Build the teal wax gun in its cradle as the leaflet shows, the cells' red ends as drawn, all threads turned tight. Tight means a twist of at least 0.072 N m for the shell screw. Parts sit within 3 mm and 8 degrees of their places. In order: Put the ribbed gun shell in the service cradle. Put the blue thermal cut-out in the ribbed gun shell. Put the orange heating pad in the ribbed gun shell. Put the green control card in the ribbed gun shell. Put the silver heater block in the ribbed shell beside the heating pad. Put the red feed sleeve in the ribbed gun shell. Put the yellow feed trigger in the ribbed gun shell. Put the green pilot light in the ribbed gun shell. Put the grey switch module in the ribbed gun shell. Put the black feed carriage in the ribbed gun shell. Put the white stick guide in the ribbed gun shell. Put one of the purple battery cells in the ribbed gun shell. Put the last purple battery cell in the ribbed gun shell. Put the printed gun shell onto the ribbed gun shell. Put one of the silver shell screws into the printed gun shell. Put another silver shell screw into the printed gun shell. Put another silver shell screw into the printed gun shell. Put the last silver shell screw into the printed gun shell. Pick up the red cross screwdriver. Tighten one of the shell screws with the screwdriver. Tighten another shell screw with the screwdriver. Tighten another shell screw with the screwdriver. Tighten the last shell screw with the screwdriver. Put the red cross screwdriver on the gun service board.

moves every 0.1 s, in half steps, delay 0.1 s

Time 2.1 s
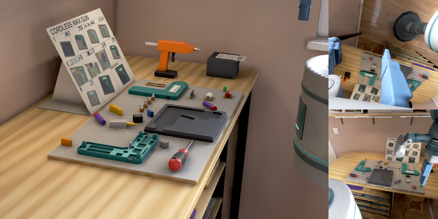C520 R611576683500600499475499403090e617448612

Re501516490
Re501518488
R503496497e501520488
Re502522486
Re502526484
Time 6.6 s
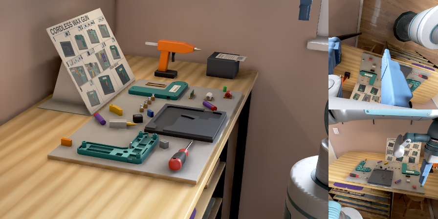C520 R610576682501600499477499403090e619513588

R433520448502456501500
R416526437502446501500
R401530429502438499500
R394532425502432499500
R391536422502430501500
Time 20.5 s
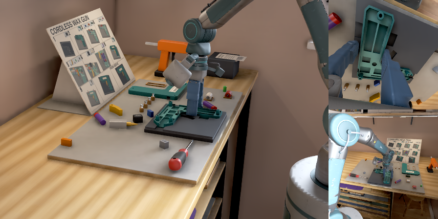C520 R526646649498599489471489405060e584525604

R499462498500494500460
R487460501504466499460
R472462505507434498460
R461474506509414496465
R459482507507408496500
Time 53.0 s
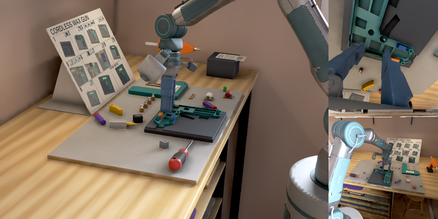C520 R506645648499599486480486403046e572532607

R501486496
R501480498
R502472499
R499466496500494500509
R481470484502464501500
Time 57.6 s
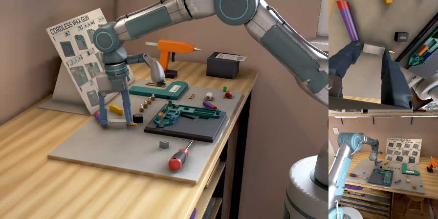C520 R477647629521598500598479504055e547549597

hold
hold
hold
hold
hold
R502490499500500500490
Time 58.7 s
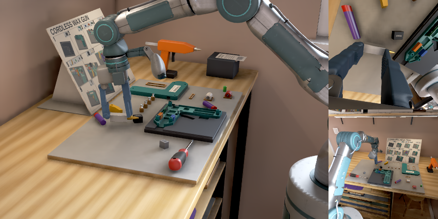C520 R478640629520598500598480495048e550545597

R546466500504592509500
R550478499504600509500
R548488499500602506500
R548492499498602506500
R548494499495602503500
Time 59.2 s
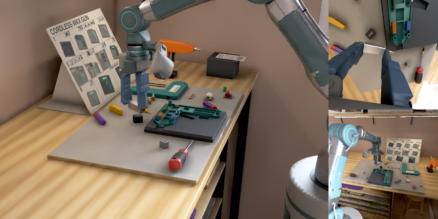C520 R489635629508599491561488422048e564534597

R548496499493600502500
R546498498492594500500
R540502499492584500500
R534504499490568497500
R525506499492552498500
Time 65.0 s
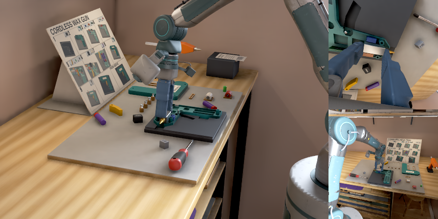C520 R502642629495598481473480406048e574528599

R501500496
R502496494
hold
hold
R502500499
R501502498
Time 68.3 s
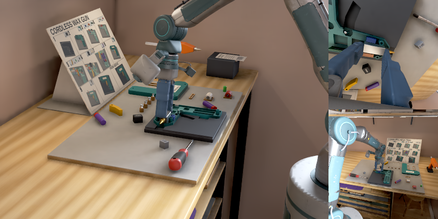C520 R502642629495598480473479406048e574528599

R502498499
R502502499
hold
R502504499
hold
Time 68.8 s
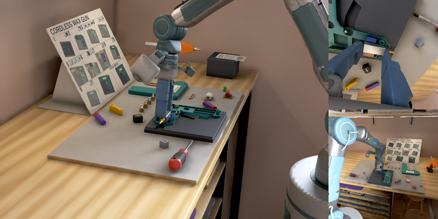C520 R502642629495598480473480406048e574528599

hold
R503500497
R504496493
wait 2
R502500499
R501502498
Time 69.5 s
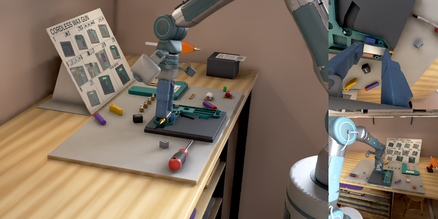C520 R502642629495598480473479406048e574528599

R502504499
hold
R501504496
R501504496
hold
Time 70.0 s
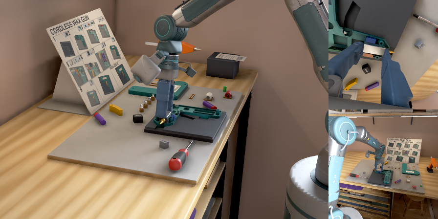C520 R502642629494598481473480406048e574528599

hold
R502498499
R504494501
hold
hold
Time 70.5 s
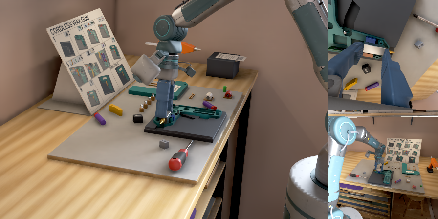C520 R502642629495598480473479406048e574528599

R501500498
R501502498
R501502498
R501504498
hold
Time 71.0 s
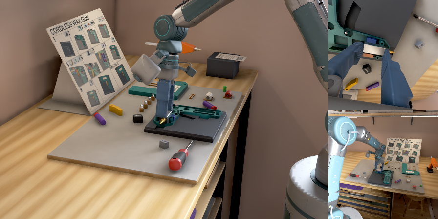C520 R502642629495598480472480406048e574528599

hold
R499500496
R497496495
hold
hold
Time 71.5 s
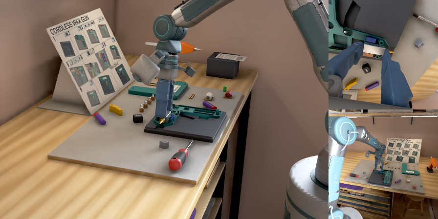C520 R502642629495598480473479406048e574528599

R501500496
R501502498
R501504498
R501506498
hold
hold
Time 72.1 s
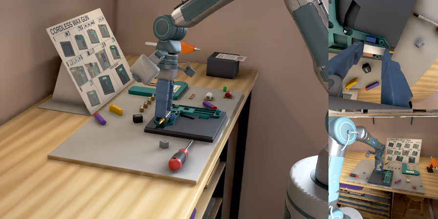C520 R502642629495598481472480406048e574528599

R501494496
R501484496
R502472499
R509464496
R532466488
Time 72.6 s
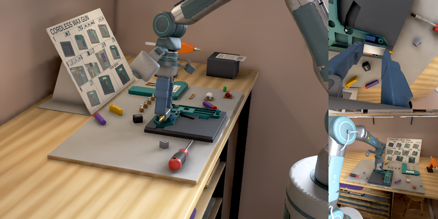C520 R502638629495598480473479406048e576527598

R557474483
R570484480
R566492481
R548504484
R527512491
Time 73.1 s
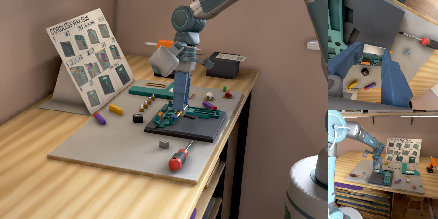C520 R516635625494598480473479406048e587520593

R511510497
hold
hold
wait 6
R501508496
R501516496
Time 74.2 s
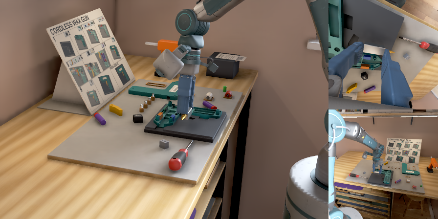C520 R517637625495598480473479406048e586520593

R501522496
R502518499
R502514499
R502510499502502501500
hold
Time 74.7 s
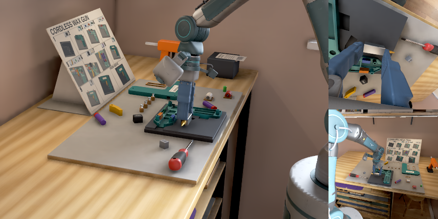C520 R517642624495598480473479406048e584521594

hold
R501498498
R501498498500500500510
R501498498500500500504
hold
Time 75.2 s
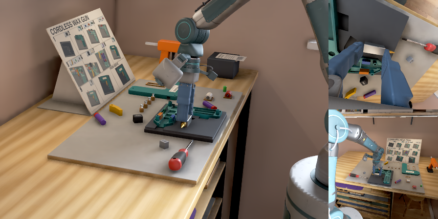C520 R517643624494598480472480406051e584521594

R502498499
hold
hold
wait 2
R512498495
R521498491
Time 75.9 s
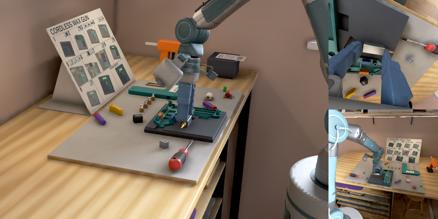C520 R518643624495598480472480406052e585521594

R519498493
hold
R501498498501498498500
R501498498
hold
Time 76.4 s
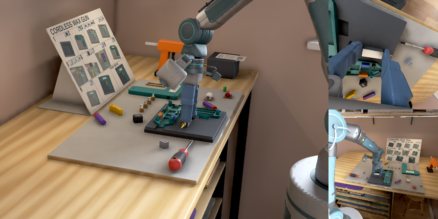C520 R520643623495598481473480406052e586521594

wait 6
R502498499
R502498501
R502498501502500501500
R502498499502500501490
hold
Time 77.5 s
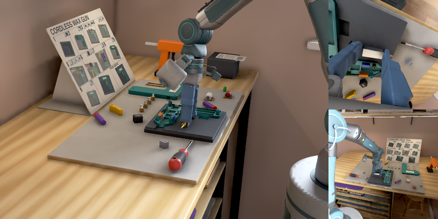C520 R520643624495598481473481406049e586521593

R502498499
hold
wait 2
R501490498500500500490
R501482498
R502472499
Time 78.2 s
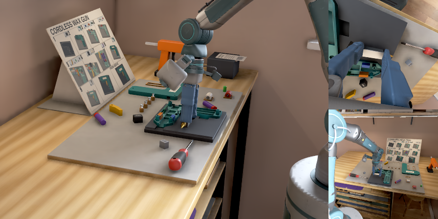C520 R520642624495598481473481406048e586520593

R498470499
R471470507
R442476515
R429488518
R435500517
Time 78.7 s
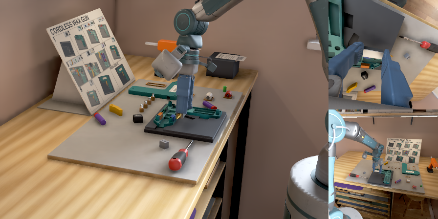C520 R513636626496598481473481406048e582522595

R457514511
R482522505
R498516499
hold
hold
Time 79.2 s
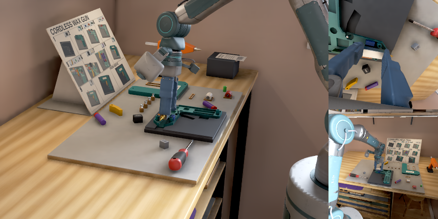C520 R505640628495598481473480406048e577526597

hold
hold
R501498498
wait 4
R501504498
R501508498499502502500
R501510498
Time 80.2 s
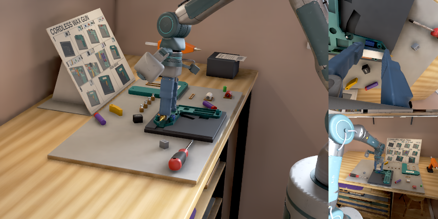C520 R505641628495598481473481406048e576526597

R502506499
R502504499
R501504498
R501504498
hold
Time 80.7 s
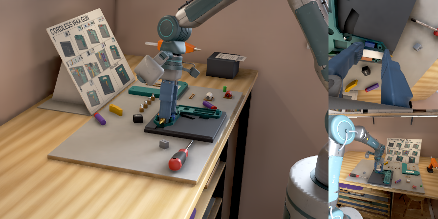C520 R505643628494598481472480406048e576527598

R502500499
R502498499
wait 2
R501500498
R501502496
hold
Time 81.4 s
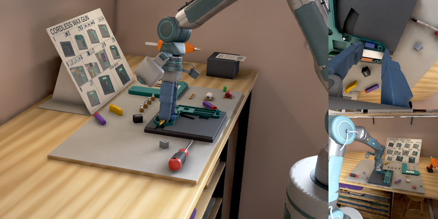C520 R505644628494598481472480406048e575527598

R501498496502500501510
R502498499500500500503
R502498499
hold
hold
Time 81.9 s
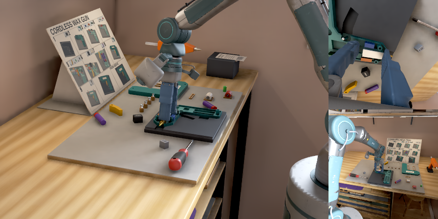C520 R505644628495598481472480406052e575527598

hold
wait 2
R501490496
R501482496
R501470498
R505462504500500500479
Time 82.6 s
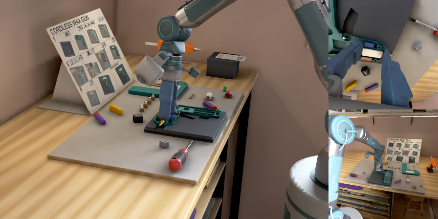C520 R505641628494598481472480406051e577526597

R520456524
R539456552498500501500
R561468581
R574482599496500501500
R580492607496498501500
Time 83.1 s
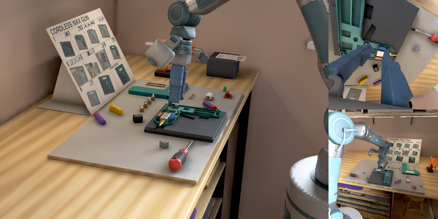C520 R515633643493598479472478407030e584524602

R582496610496498501500
R582498610496500501500
R582498610496500499500
R580498609496500499500
R580498609496500499500
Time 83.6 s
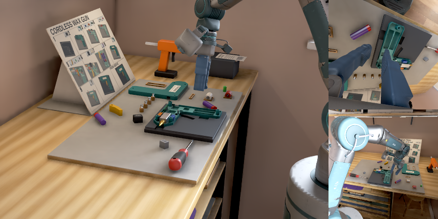C520 R537632674492596473473472408030e589529617

R582498610496500501500
R580500607
R577504602498500499500
R569510594498500499500
R559520579498500499500
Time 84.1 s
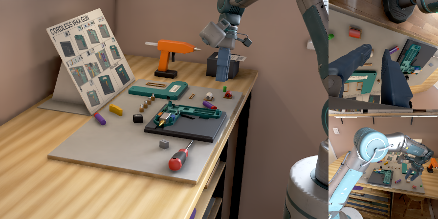C520 R555633698491595470473469409030e595539634

R546528560498498499500
R528534535
R514532516500500500500
R505520504
hold
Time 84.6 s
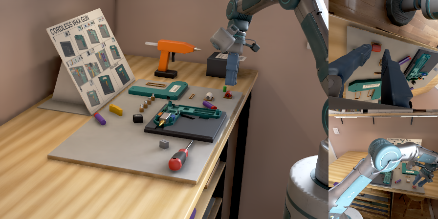C520 R561641707491594468474467409030e596547643

hold
hold
hold
hold
hold
R501496496
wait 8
R498510493
R496522491500502500500
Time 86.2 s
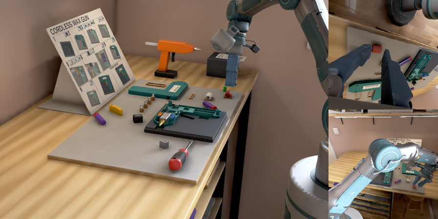C520 R561642707491595469474467409030e596547642

R496526491
R501522496
R502516499
R502510499
R501502498
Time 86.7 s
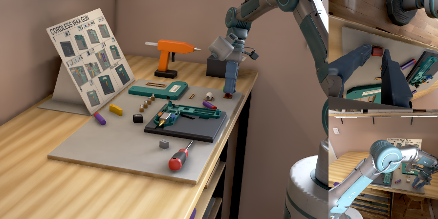C520 R561648706491594468473467410030e596548644

hold
hold
R503496497500500500488
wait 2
R501498498
hold
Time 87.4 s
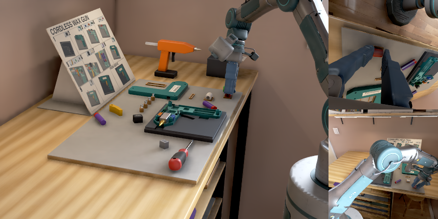C520 R561648706491594468473467410024e596548644

hold
R501498498500500500491
hold
hold
R501490496
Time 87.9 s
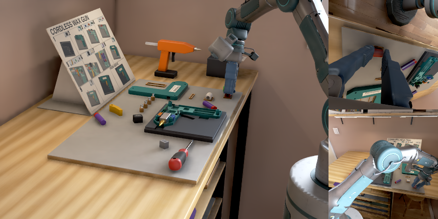C520 R561648706491594468473467410024e595549644

R503480497
R503466497
R500456494
R482446476
R464442451
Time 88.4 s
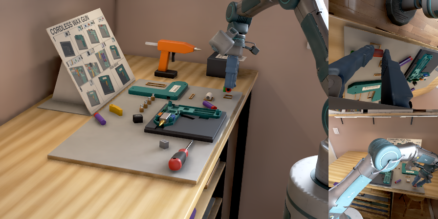C520 R559638704491594468473467410024e596545641

R440450423
R425466402
R414484391
R412492390
R414496391
